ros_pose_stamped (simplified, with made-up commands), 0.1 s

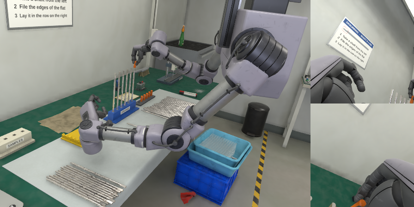R 488 -508 300, 21 -20 -96, 73 -62 29, 5, tips 15 35 124, 21 55 125, 5 55 126, -12 43 55, -28 40 51. L 550 -76 199, -20 -98 -9, -74 21 -64, 9, tips 15 -29 108, 22 -63 109, 5 -43 74, -11 -40 66, -27 -38 59. Base. Camera 258 923 646, 6 -93 -38, -99 -11 11
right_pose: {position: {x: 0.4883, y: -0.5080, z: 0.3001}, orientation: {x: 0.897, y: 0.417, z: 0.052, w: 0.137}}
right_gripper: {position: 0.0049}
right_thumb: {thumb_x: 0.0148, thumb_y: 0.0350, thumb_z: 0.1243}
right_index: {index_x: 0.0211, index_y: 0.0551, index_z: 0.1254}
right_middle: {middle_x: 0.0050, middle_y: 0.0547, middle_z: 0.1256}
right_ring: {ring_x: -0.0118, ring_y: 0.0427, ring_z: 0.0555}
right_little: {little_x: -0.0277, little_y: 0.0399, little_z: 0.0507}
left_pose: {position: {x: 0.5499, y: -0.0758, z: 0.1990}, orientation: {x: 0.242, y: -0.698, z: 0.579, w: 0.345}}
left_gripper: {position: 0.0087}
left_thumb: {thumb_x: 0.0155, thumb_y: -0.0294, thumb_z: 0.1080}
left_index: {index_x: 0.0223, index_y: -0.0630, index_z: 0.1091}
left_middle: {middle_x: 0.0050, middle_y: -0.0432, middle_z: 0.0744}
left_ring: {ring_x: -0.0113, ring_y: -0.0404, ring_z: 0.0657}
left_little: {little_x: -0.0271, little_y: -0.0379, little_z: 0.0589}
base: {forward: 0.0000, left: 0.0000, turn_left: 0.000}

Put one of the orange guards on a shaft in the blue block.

right_pose: {position: {x: 0.4908, y: -0.5104, z: 0.2956}, orientation: {x: 0.904, y: 0.421, z: 0.023, w: 0.071}}
right_gripper: {position: 0.0000}
right_thumb: {thumb_x: 0.0170, thumb_y: 0.0531, thumb_z: 0.1179}
right_index: {index_x: 0.0202, index_y: 0.0454, index_z: 0.1215}
right_middle: {middle_x: 0.0050, middle_y: 0.0457, middle_z: 0.1206}
right_ring: {ring_x: -0.0115, ring_y: 0.0419, ring_z: 0.0560}
right_little: {little_x: -0.0275, little_y: 0.0400, little_z: 0.0507}
left_pose: {position: {x: 0.5497, y: -0.0758, z: 0.1990}, orientation: {x: 0.242, y: -0.698, z: 0.579, w: 0.345}}
left_gripper: {position: 0.0086}
left_thumb: {thumb_x: 0.0156, thumb_y: -0.0294, thumb_z: 0.1080}
left_index: {index_x: 0.0226, index_y: -0.0628, index_z: 0.1092}
left_middle: {middle_x: 0.0050, middle_y: -0.0433, middle_z: 0.0738}
left_ring: {ring_x: -0.0116, ring_y: -0.0405, ring_z: 0.0652}
left_little: {little_x: -0.0274, little_y: -0.0378, little_z: 0.0590}
base: {forward: 0.0001, left: 0.0000, turn_left: 0.000}
